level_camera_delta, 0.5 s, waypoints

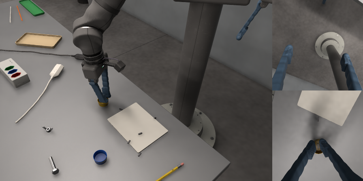R -114 561 567, 10 99 -3, -29 0 -96, 10. L 389 349 593, 0 100 0, -85 0 53, 124. Camera 596, 0 68 73, 100 0 0

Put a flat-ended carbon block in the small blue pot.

R604467393500436501500
